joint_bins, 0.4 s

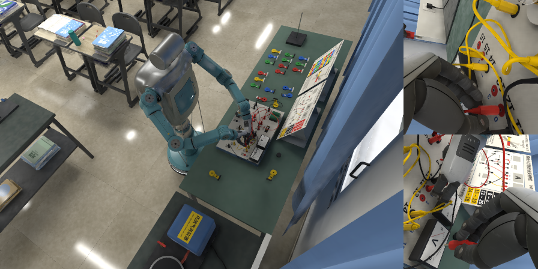R joints 64 27 -61 80 61 -53 -41, 613 -99 189, 44 -12 -89, 26 97 0, 5, tips 16 35 124, 24 54 125, 7 56 126. L joints 49 13 -55 66 46 -38 -48, 612 38 78, 51 8 -85, -26 96 -6, 20, tips 15 -29 124, 24 -64 125, 6 -65 125. Torso joints 378. Base. Camera 926 -857 1607, -35 41 -84, 86 49 -12

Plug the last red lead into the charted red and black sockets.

128 128 128 128 128 128 128 0 128 128 128 128 128 128 128 128 128 137 123 127 118 138 113 125 56 128 128 128 128 128 128 128 128 128 128 128 128 128
